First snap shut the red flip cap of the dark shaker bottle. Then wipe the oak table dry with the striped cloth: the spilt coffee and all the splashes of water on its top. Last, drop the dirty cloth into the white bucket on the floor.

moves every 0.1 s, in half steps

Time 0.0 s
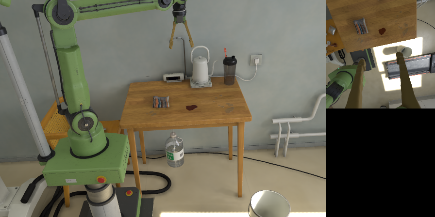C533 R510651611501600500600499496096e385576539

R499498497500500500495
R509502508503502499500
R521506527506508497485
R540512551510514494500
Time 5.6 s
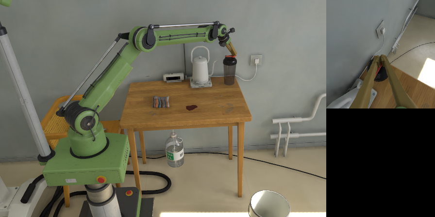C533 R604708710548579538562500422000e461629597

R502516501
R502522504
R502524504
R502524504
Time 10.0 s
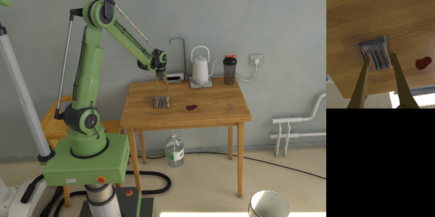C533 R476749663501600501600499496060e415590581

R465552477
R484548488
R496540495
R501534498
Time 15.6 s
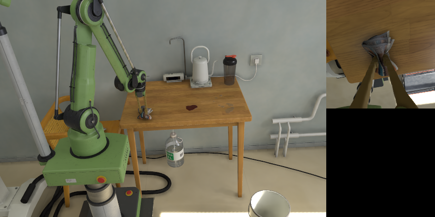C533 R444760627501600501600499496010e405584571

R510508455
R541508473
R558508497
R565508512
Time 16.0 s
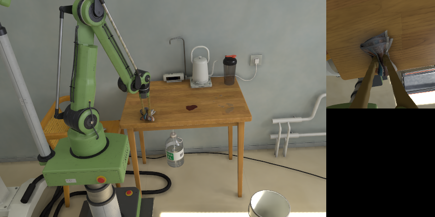C533 R452760624500600500600500496010e408584569

R567508516
R566508518
R566508518
R566508518
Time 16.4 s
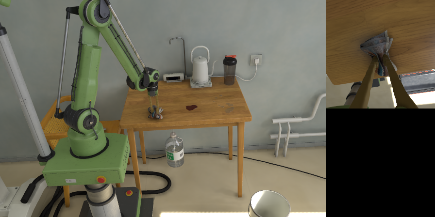C533 R464760628500600500600500496010e414586572

R567506516
R570508516
R572508512
R578506509
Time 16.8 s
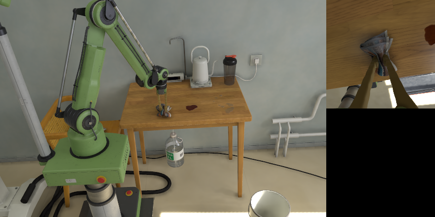C533 R478760631500600500600500496010e420589574

R583506505
R586508504
R584506503
R584506503
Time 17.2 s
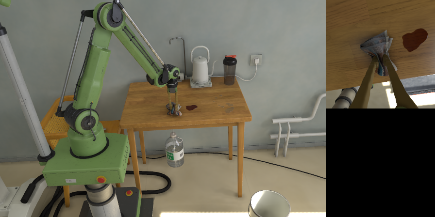C533 R495760632499600500600501496010e427593575

R584506503
R581506501
R577506499
R573506499
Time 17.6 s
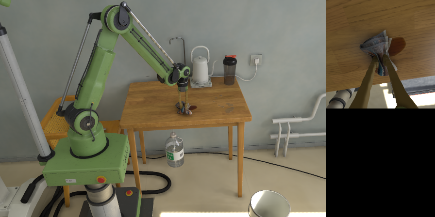C533 R510761633500600500600500496010e435597576

R569506497
R568506496
R569506494
R569504494
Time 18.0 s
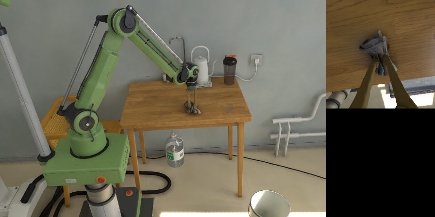C533 R524761632499600500600501496010e442601576

R569504494
R569504497
R562504502
R532504517
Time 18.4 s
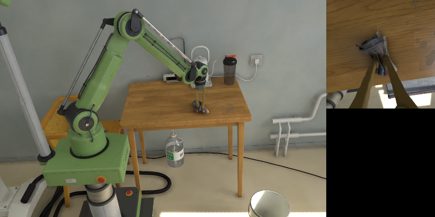C533 R536761633499600500600501496010e448605577

R500504528
R470504524
R448504513
R437504505
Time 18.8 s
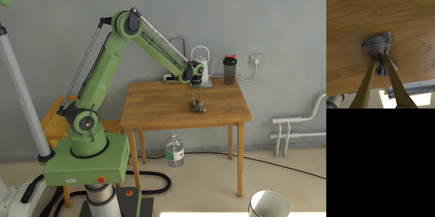C533 R529761637501600500600499496010e445604578

R436504502
R434504501
R433504503
R433504503
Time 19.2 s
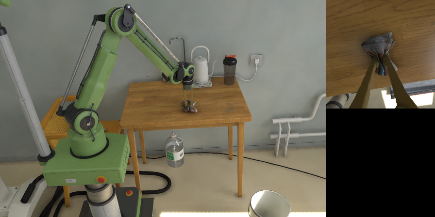C533 R516761638501600500600499496010e439600578

R439504506
R464504518
R498504531
R530504524
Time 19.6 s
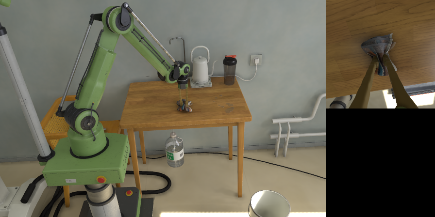C533 R510761642500600499600500496010e436599580

R552504510
R566504499
R568504496
R569504494
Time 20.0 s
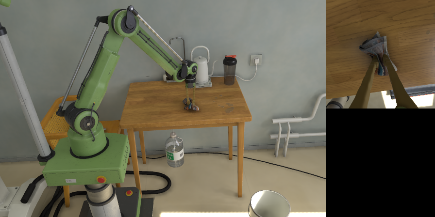C533 R521761642499600500600501496010e441603581

R569504494
R569502494
R566504495
R561504494
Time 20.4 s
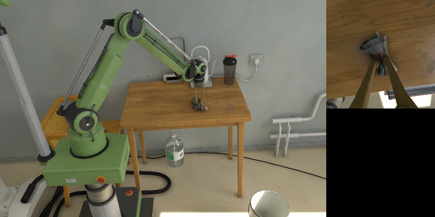C533 R534761642500600500600500496010e448607581

R554502495
R534502497
R515504497
hold
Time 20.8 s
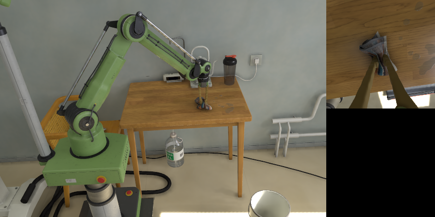C533 R541761642500600500600500496010e451610581

hold
R523502509
R542502520
R558504532
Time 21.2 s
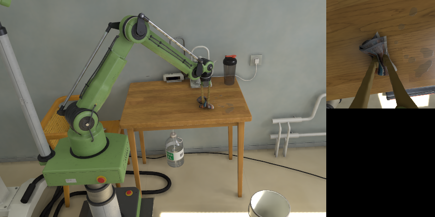C533 R545761644500600500600500496010e453612582

R564502538
R563504539
R557502538
R555502537
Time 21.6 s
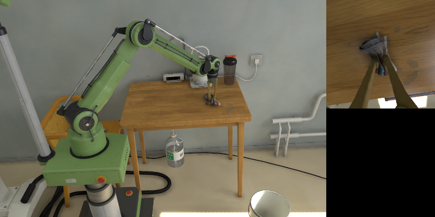C533 R558761653500600499600500496010e459620586

R555502537
R554502539
R552502538
R553502536
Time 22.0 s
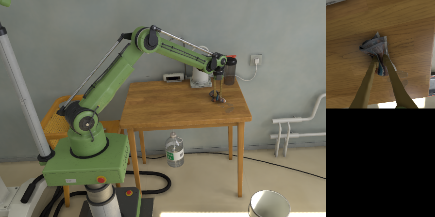C533 R568761661500600499600500496010e465629590

R555502537
R554502539
R552502538
R553502536
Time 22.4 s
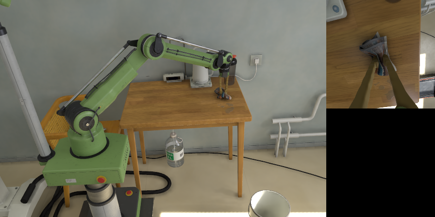C533 R579761669500600499600500496010e470640595

R554502530
R548502501
R539502465
R529500436
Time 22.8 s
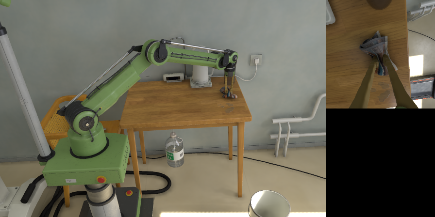C533 R588761667500600500600500496010e475648595

R521502422
R515502416
R512502417
R495500425
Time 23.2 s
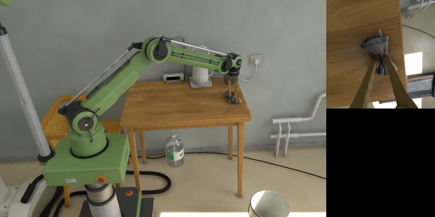C533 R590761653501600501600500496010e476642587

R479502434
R461502447
R450502459
R444502465
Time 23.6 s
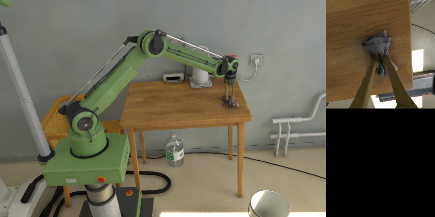C533 R581761642501600501600499496010e472632582

R443502467
R443502467
R443502467
R443502467
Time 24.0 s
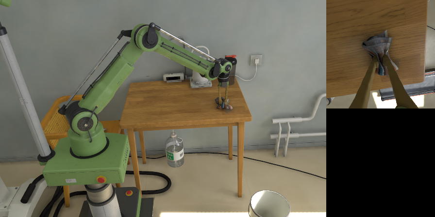C533 R570761636501600500600499496010e466622579

R447502464
R465502454
R489504447
R517502455
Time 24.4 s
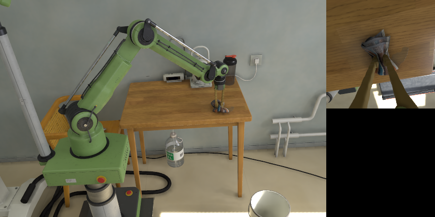C533 R564761627501600501600499496010e462617575

R541502471
R557504494
R559502514
R561502527
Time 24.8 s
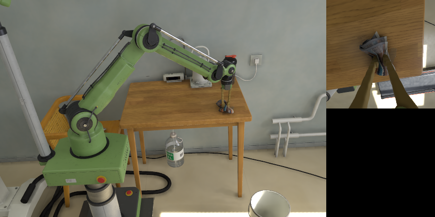C533 R575761628499600500600501496010e467622575

R560502528
R560504528
R558502527
R560502528
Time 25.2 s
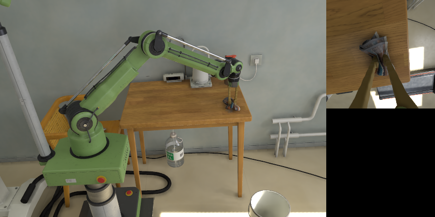C533 R585761633499600499600501496010e473631578

R559502526
R558502511
R555502493
R539502469
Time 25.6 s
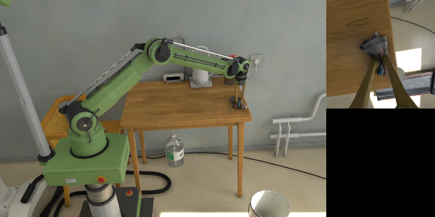C533 R598761635500600500600500496010e479641580

R515502451
R484502449
R459502455
R445502463
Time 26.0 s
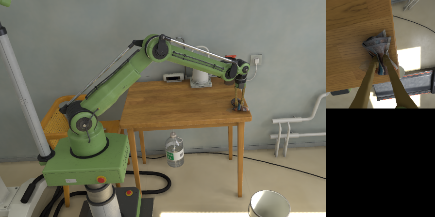C533 R593761627501600501600499496010e477635576

R444502465
R443502467
R442502468
R443502467
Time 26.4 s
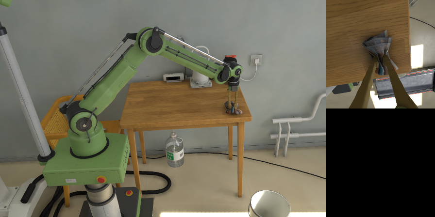C533 R581761621501600500600499496010e471625572

R443502467
R441502466
R443502467
R447494469
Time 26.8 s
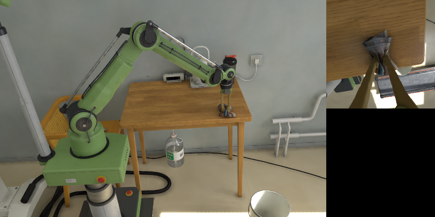C533 R571761615501600500600499496010e465617569

R452484472
R470460476
R495442481
R537442480
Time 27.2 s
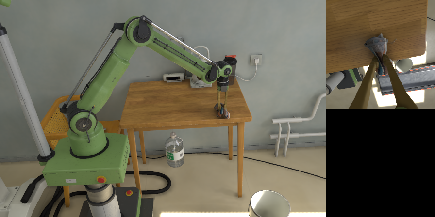C533 R566752610500600500600500496010e459610566

R575454479
R597464478
R602466477
R605468476
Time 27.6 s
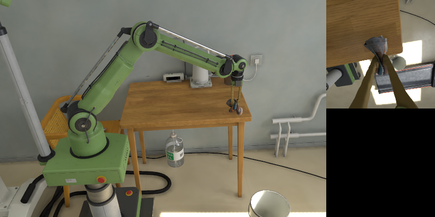C533 R586744606499600500600501496010e466616564

R601470478
R583474481
R559482486
R531490490
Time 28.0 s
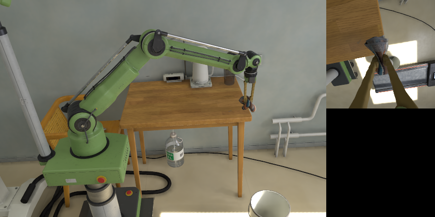C533 R602740603500600500600500496010e475626563

hold
hold
hold
hold
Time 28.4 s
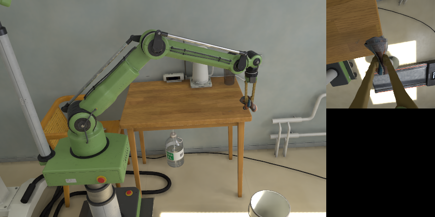C533 R602740602500600500600500496010e475626562

hold
R500500500
hold
R501500498
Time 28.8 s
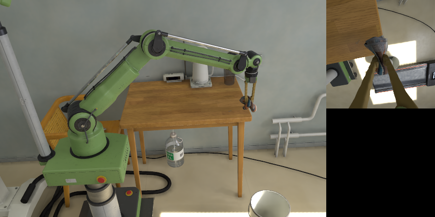C533 R602740603500600500600500496010e475626563

hold
hold
hold
R491508516
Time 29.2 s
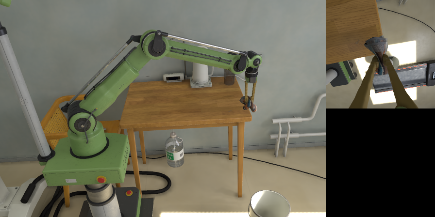C533 R602740603500600500600500496010e475626563

R481520535
R469534556
R463542567
R463546559
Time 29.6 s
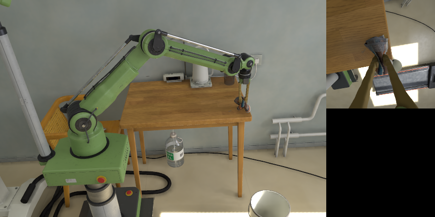C533 R595748615501600500600499496010e474627568

R469550540
R477552519502502501500
R480550507
R471540502
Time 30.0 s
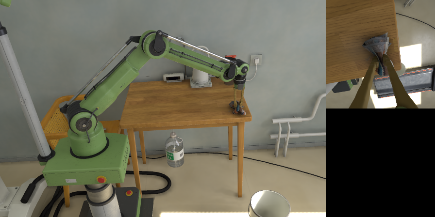C533 R591758619500600500600500495010e474629571

R458526501
R446514501
R440508499
R436508502
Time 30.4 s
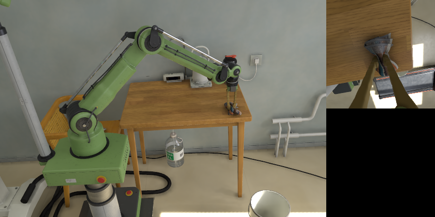C533 R579760620502600500600498495010e470623572

R440508499
R458508492
R480508483
R515508483
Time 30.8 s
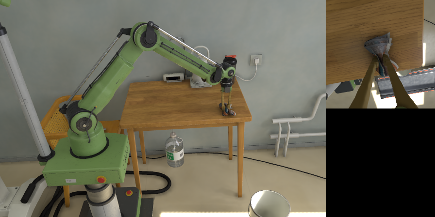C533 R572760618501600501600499496010e466618571

R545508487
R562510490
R565508492
R567506493
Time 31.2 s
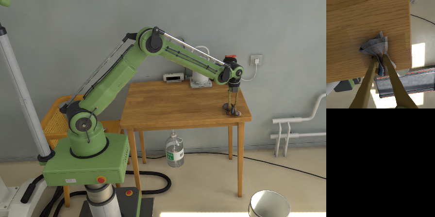C533 R582761617499600500600501496010e471625571

R566502495
R551480495
R539456493
R534440478
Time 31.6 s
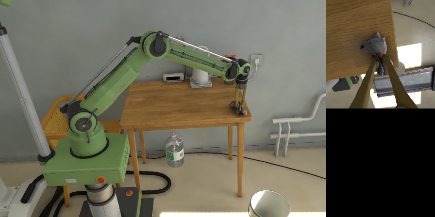C533 R594755616500600500600500496010e475630570

R538438462
R544440445
R548444438
R543458442
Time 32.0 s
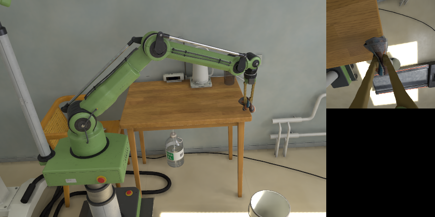C533 R603743605500600500600500495010e477629565

R530470457
R514482476
hold
R501498498
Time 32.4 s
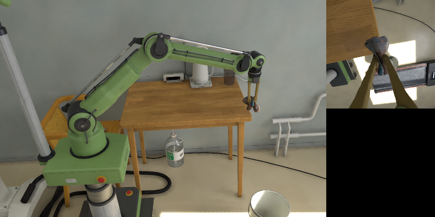C533 R606740601500600500600500495010e478629562

hold
hold
hold
hold
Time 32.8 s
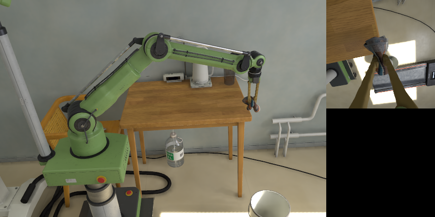C533 R606740601500600500600500495010e478629562

hold
hold
R502510480
R507524460499500497500
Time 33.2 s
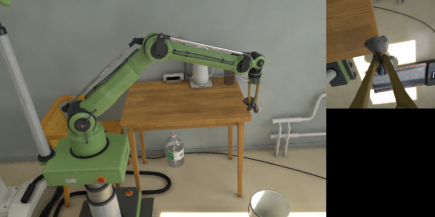C533 R606742599500600500600500496010e478630562

R512542435500500496500
R514552418501500494500
R517558408500500493500
R517558408500500493500
